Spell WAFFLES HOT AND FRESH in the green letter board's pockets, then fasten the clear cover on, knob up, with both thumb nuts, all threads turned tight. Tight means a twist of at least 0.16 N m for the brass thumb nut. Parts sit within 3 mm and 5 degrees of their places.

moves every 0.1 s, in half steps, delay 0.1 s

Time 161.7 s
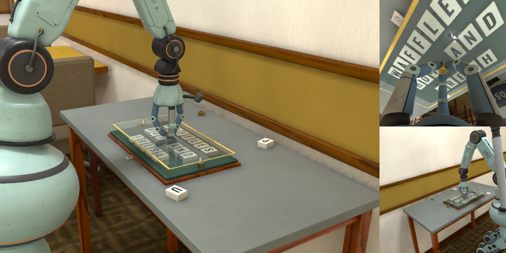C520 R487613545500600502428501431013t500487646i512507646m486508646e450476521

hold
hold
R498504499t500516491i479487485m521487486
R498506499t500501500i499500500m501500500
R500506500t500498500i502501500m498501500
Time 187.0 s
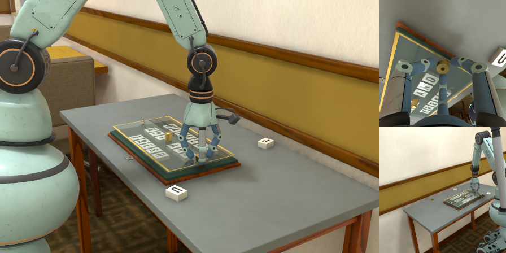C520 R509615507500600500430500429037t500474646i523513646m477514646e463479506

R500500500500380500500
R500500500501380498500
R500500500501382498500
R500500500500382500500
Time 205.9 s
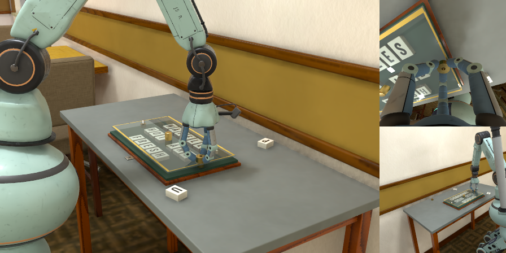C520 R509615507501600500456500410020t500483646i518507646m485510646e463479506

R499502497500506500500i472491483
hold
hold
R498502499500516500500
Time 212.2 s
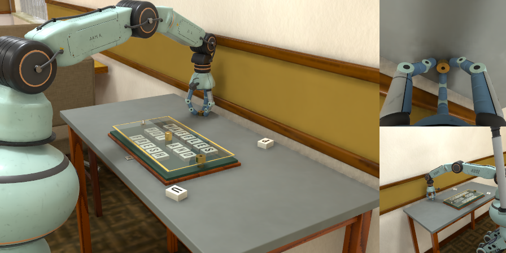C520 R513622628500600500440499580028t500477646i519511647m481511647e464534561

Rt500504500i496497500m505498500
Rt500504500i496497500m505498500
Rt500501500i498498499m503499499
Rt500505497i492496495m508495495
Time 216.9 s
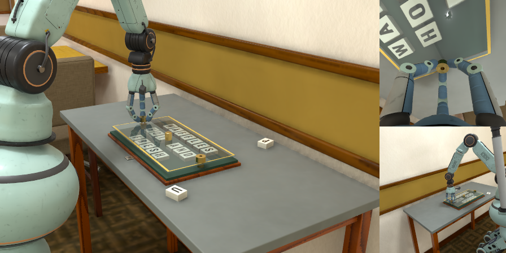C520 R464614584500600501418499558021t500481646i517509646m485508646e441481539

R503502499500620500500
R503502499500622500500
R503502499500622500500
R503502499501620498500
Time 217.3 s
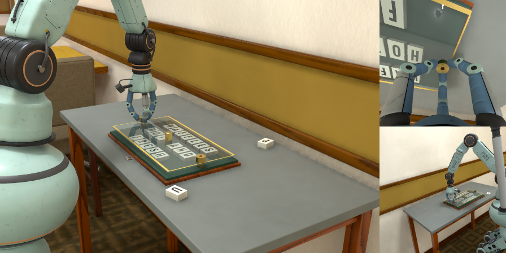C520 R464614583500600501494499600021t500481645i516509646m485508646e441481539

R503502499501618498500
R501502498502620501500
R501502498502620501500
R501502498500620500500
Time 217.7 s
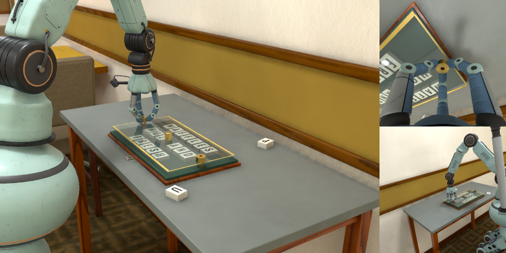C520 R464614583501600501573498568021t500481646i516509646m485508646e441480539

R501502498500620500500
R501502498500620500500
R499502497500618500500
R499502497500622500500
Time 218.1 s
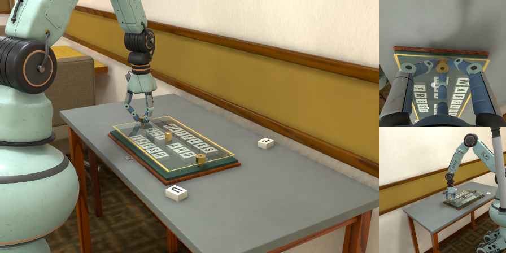C520 R464614583501600500599499486021t500480646i516509646m485508646e441481539

R498502499500622500500
R498502499500618500500
R498500499500618500500
R498500499500618500500
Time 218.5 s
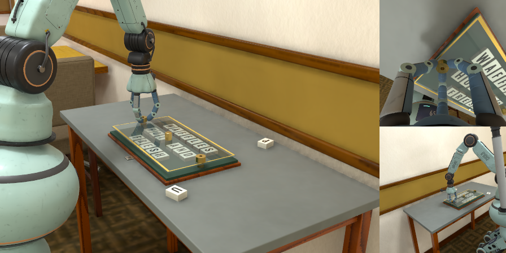C520 R464614583501600500551499414021t500480646i516509646m485508646e441481539

R497502501500620500500
R499502502500612500500
R500500500500572500500
hold
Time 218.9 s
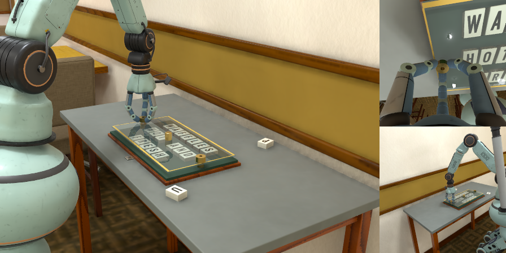C520 R464614583500600500479500402021t500480646i516509646m485508646e441481539

hold
hold
R502498501501498498500t500504499i494498498m504496498
R502496501501488498500t500501500i499500500m501500500
R502498501500450500500t500498500i502501500m499501500
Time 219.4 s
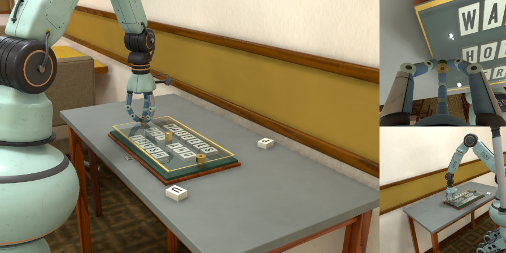C520 R464614583501600500479500402022t500480646i516509646m484508646e440480539

R502498501500408500500t500496500i504502500m497502500
R502498501500388500500t500495499i504501499m497502499
R500500500500382500500t500498500i503501500
R500500500500380500500t500499500i503501500m497502500
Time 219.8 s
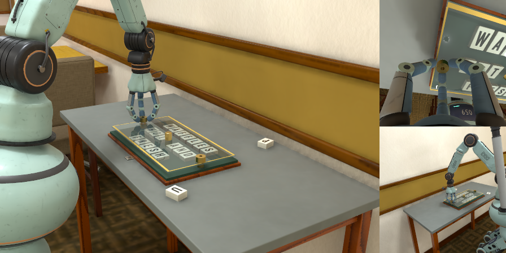C520 R464613583501600500544500410030t500476646i520511646m481510646e440480539

R500500500500380500500t500499501m497502501
R500500500500380500500i502501501m498502501
R500500500500382500500i501501500
R500500500500380500500t500499500i501501500m499501500
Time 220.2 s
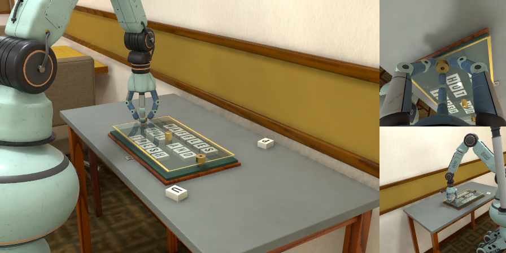C520 R464613583501600501598499479035t500474646i522512647m478512647e440480539

R500500500498380499500
R500500500498380499500
R500500500500380500500
R500500500500378500500
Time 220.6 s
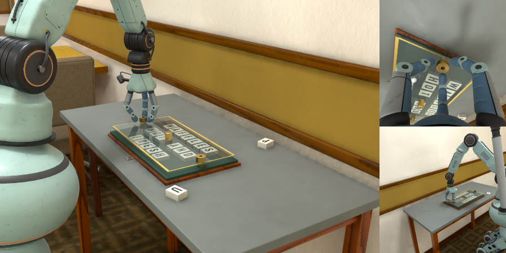C520 R464613583501600501578499563037t500474646i523513646m477513647e440480539

R500500500500382500500
R500500500498380499500
R502500501498378499500
R500500500500378500500
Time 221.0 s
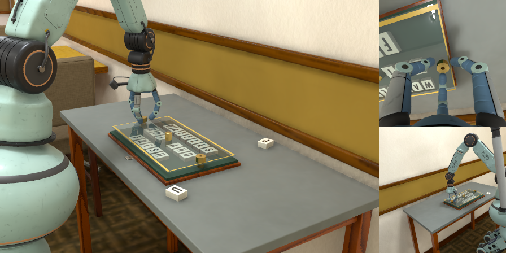C520 R464613583501600501500499600037t500474646i523513646m477513647e440480539

R500500500500380500500
R500500500498382499500
R500500500498380499500
R500500500500380500500
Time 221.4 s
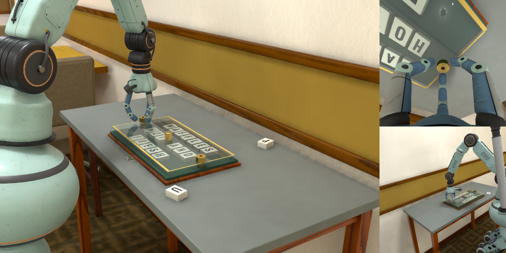C520 R464613583501600501422500562037t500474646i523513646m477513647e441480539

R500500500500382500500
R500500500498380499500
R500500500498380499500t500505500i496498500m505498500
R500500500500382500500
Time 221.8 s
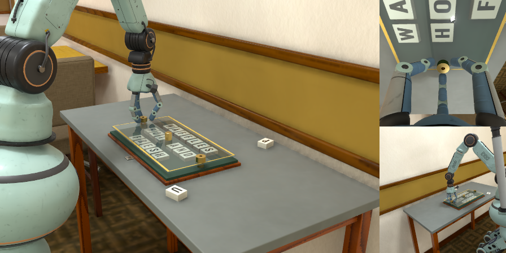C520 R464613583501600500403501477036t500474646i523513646m477513647e441480539

R500500500500400500500t500505500i496498500m505497500
R500500500500478500500t500505500i496498500m505497500
R500500500500568500500t500505500i496498500m505497500
R500500500500610500500t500505500i496498500m500499499
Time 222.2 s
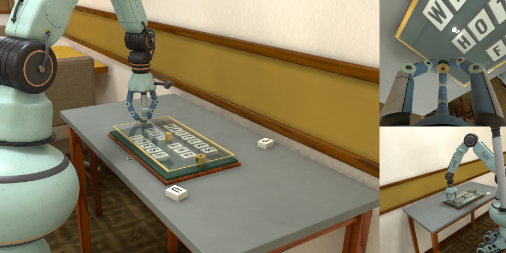C520 R464613583501600500419501442024t500481647i518510647m483511647e441480539

R500500500500620500500t500501499i499499499m502497498
R500502500500622500500t500504497i494497497m507495496
R500502500500620500500t500508496i490494495m512492495
R500500500502620501500t500510496i488494494m513492494
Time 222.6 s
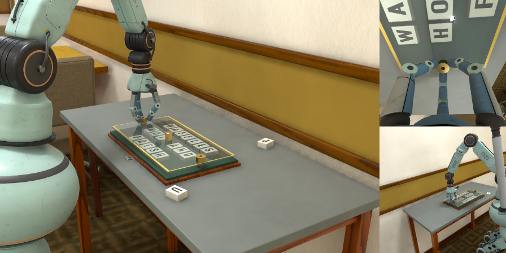C520 R464614583500600500404500526022t500481646i517510646m484510646e441481539

R500500500502620501500m512492494
R500500500500618500500
R500500500500618500500t500509496m511492494
R500500500500618500500
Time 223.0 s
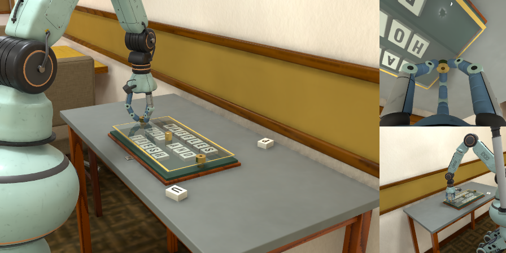C520 R464614583500600501460499592021t500482646i517509646m485510646e441480539

R500500500500618500500
R500500500500620500500
R500500500502622501500
R500500500502620501500
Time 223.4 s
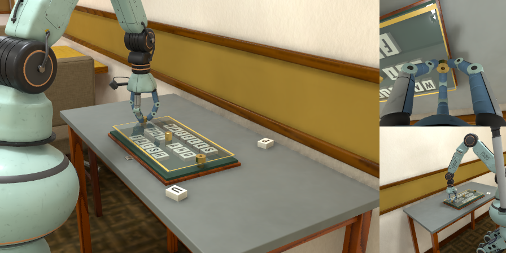C520 R464614583501600501546499589021t500482646i516509646m485510646e441480539

R500500500500618500500
R500500500500620500500
R500500500500620500500
R502500501500622500500
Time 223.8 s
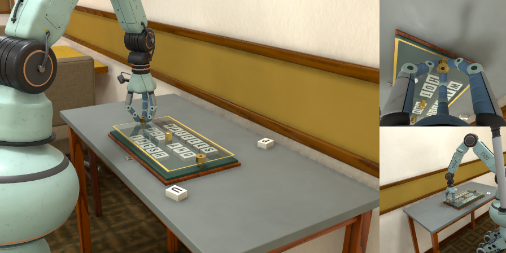C520 R464614583501600501598499520021t500482646i516509646m485510646e441480539

R500500500500620500500
R500500500501620498500
R500500500501620498500
R500500500502618501500
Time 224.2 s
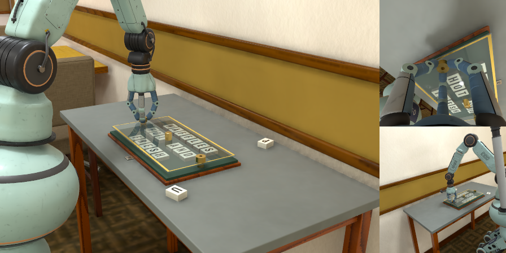C520 R464614583501600500577499436021t500482646i516509646m485509646e440480539

R502500501502618501500t500507497i492496496m509495496
R502500501500620500500t500502499i497499499m503498499
R500500500500612500500t500499500i501501500m499500500
R500500500500572500500t500497500i503501500m498501500
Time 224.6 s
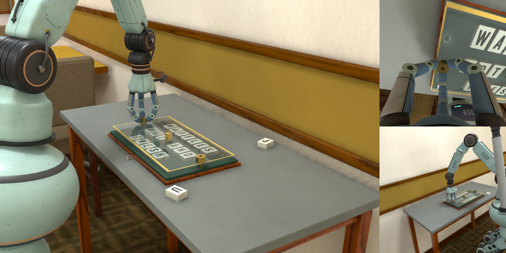C520 R464614583501600500499500400022t500481646i517510646m484510647e441481539

Rt500495500i504502500m496502500
Rt500493500i506503500m493503499
R500500500500500500500t500495500i504502500
Rt500498500m497501500
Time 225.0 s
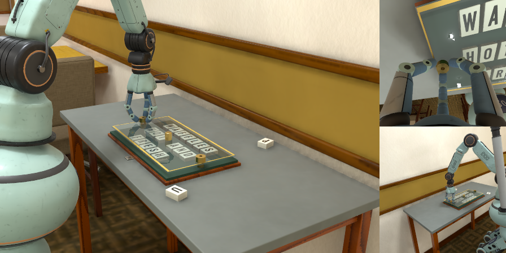C520 R464614583501600501479501402034t500475646i522512646m479512646e441481539

R500500500500492500500i500501500
R500502500500450500500
R498502499498406499500
R498500499498384499500
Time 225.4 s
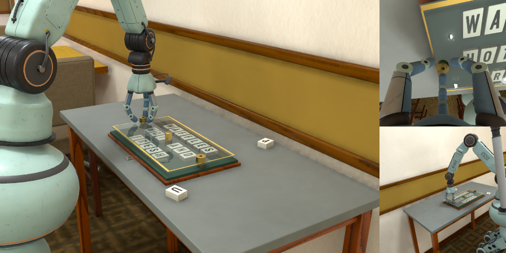C520 R464614583501600500503500400037t500474646i522513646m477513647e441481539

R500500500500382500500
R501500498500380500500
R501500498500380500500
R500500500500380500500
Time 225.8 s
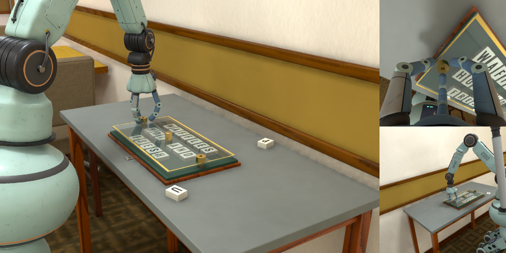C520 R464614583501600500572499431037t500474646i522513646m477513647e441481539

R502500501500380500500
R502500501500380500500
R500500500500380500500
R500500500500380500500
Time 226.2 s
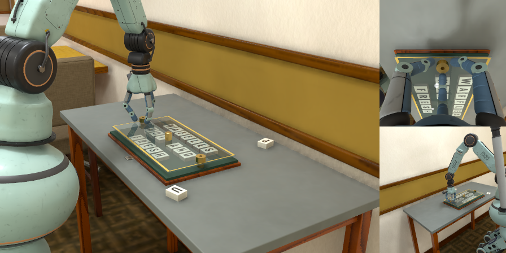C520 R464614583501600501597499524037t500474646i522513646m477513647e441480539

R500500500498380499500
R500500500498380499500
R500500500500382500500
R500500500500380500500
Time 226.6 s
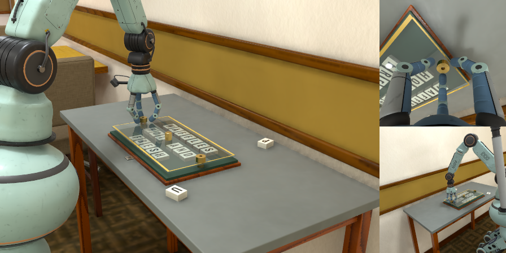C520 R464614583501600501543499590037t500474646i522513646m477513647e441480539

R500500500498380499500
R499500502498380499500
R499500502500380500500
R500500500500380500500
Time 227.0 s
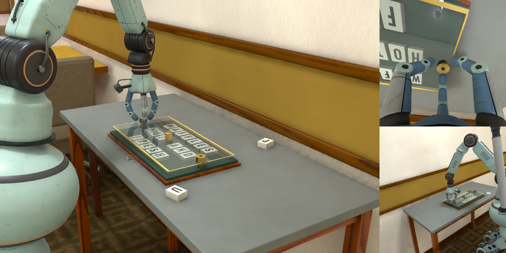C520 R464614583501600501456499590037t500474646i522513646m477513647e441481539

R501500498498382499500
R500500500498382499500
R499500502500380500500
R500500500500380500500
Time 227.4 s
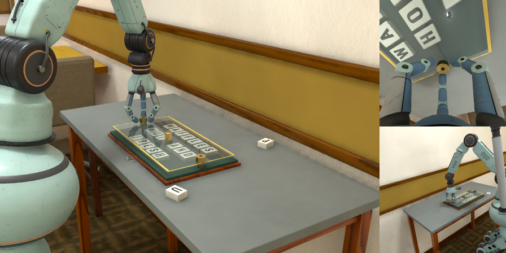C520 R464614583501600501403500523037t500474646i522513646m477513647e441481539

R500500500498380499500t500505500i497498500m505498500
R500500500498380499500
R500500500500396500500t500505500i497498500m505497500
R500500500500482500500t500505500i497498500m505497500
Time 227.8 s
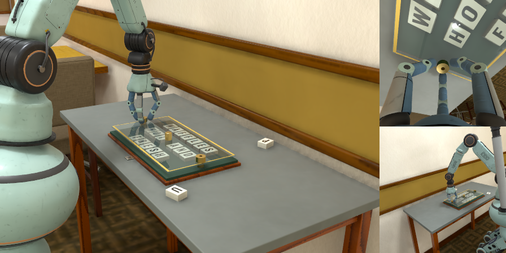C520 R464614583501600500421501439029t500478646i520512646m481512647e441481539

R500500500500568500500t500505500i497498500m504497500
R500500500500612500500t500505500i497498500m501499499
R501500498502622501500t500499500i496498501
R501502498502622501500t500503498i498499499m504497498
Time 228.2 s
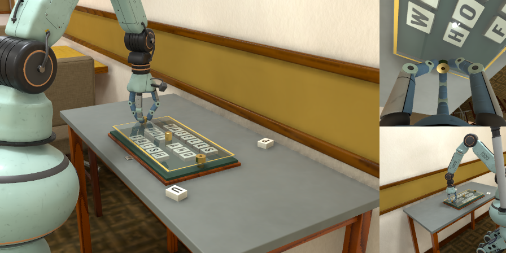C520 R464614583501600500402501482023t500482647i518510647m483510647e441481539

R500502500500620500500t500507497i494497497m509494497
R500500500500618500500t500510496i490495494m513491494
R500500500500618500500t500510496i489495495m513491494
R500500500500618500500i489495495
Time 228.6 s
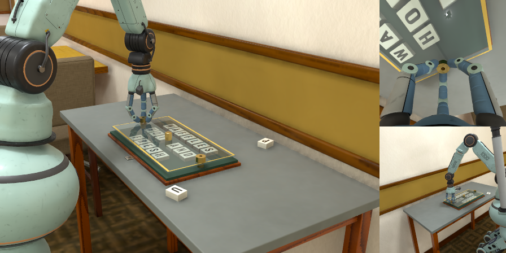C520 R464614583501600501425500566021t500482646i517509646m485510647e441481539

R500500500500620500500m512492494
R500500500502618501500
R500500500502620501500
R500500500500622500500
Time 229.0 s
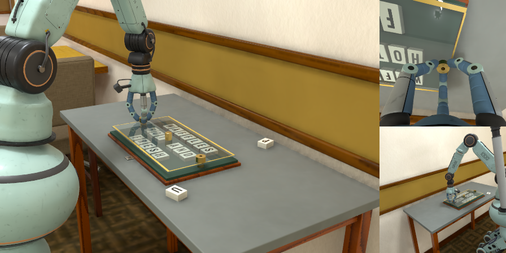C520 R464614583501600501504499600021t500482646i517509646m485510647e441481539

R500500500500618500500
R500500500502620501500
R500500500502620501500i489496495m511491494
R500500500500620500500
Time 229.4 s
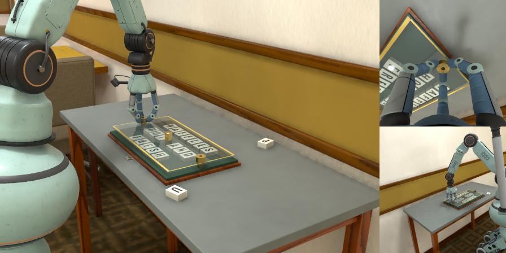C520 R464614583501600501581499559021t500482646i517509646m485510647e441481539

R502500501500618500500
R502500501500622500500
R500500500500622500500
R500500500500618500500
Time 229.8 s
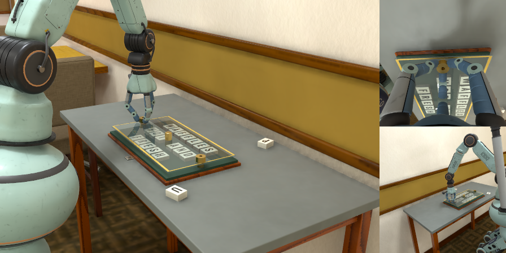C520 R464614583501600500597499475021t500482647i517509646m485509647e441481539

R500500500501620498500
R500500500501618498500
R500500500500620500500t500507497i492497497m508494496
R501500498502620501500t500502499i497499499m503498499
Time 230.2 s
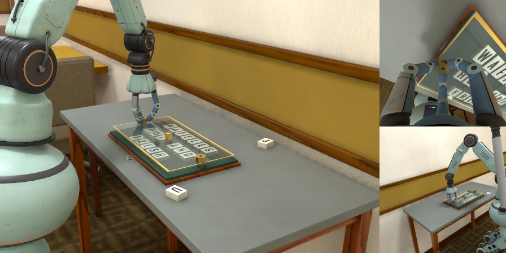C520 R464614583501600500542500409021t500482647i517509646m485509647e441481540

R501500498500612500500t500499500i501500500m499500500
R500500500500572500500t500497500i503502500m497501500
Rt500496500i504503500m496502500
Rt500493499i506505500m493504499
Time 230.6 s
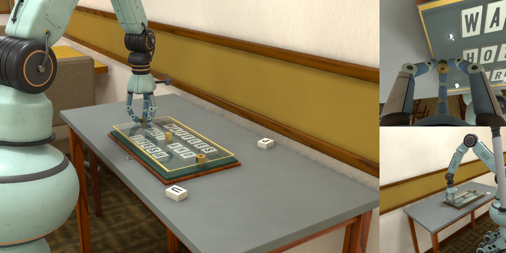C520 R464614583501600500478501402026t500479647i519510646m482510647e441481539

R500500500500500500500t500495500i503503501m495503500
Ri502501500
R500500500500492500500
R500502500500450500500
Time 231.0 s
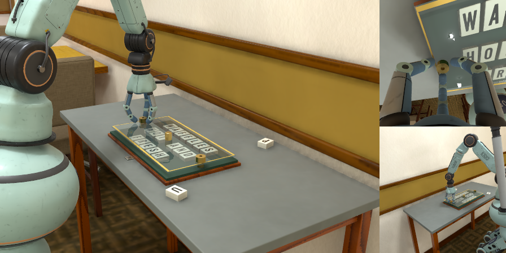C520 R464614583501600500478501402037t500474647i523513647m477513647e441481539

R500502500500406500500
R500500500500386500500
R500500500500380500500
R500500500500380500500
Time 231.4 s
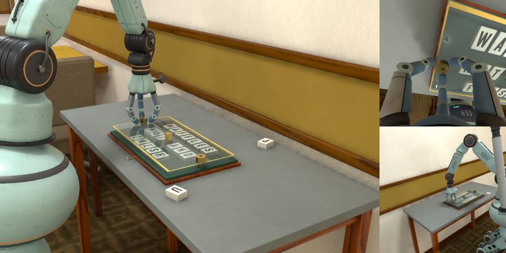C520 R464614583501600500535500406037t500473647i523513646m477513647e441481540

R501500498500380500500
R501500498500380500500
R500500500500380500500
R500500500500380500500
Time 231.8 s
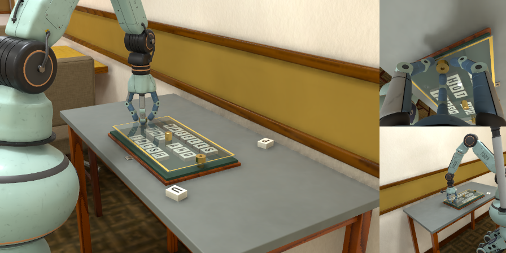C520 R464614583501600501598500479037t500473647i523513646m477513647e441481539

R500500500500378500500
R500500500500380500500
R500500500500380500500
R502500501500378500500
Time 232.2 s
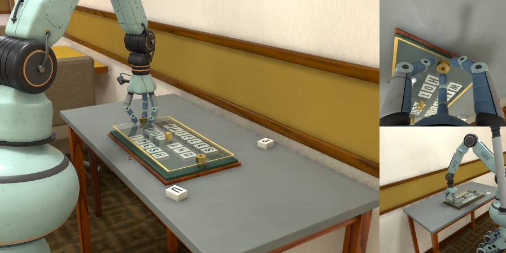C520 R464614583500600501578499563037t500473647i523513646m477513647e441481539

R502500501500380500500
R500500500498380499500
R500500500498382499500
R499500502500382500500
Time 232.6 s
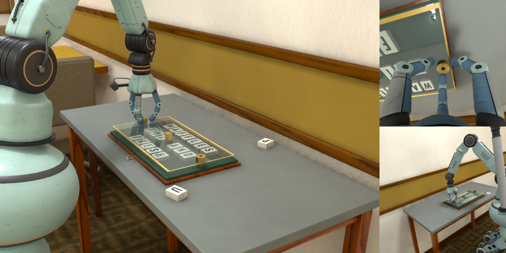C520 R464614583501600500499500600037t500473647i523513646m477513647e441481540

R500500500500380500500
R500500500500380500500
R500500500500382500500
R500500500500380500500
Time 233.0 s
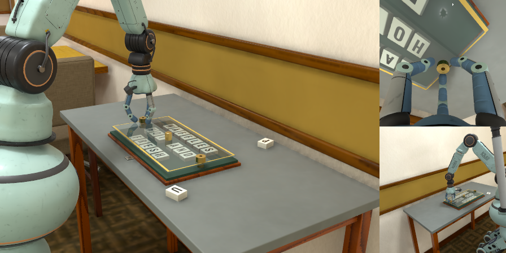C520 R464614583500600501422500562037t500473647i523513646m477513647e441481540

R500500500500380500500
R500500500500382500500
R500500500500380500500t500506500i496498501m505497500
R500500500500382500500
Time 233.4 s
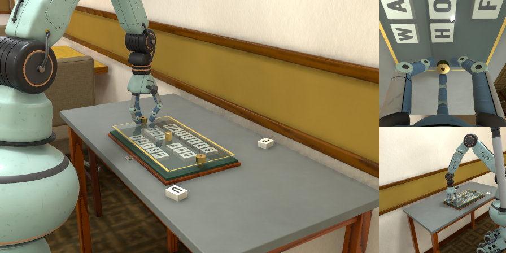C520 R464614583500600500402500479037t500474647i523513646m477513647e441481540

R498500499501396498500t500506500i496498500m505497500
R498500499501478498500t500506500i494497500m505497500
R500500500500568500500t500506500m505497500
R500500500500612500500t500500499i495497499m501499499
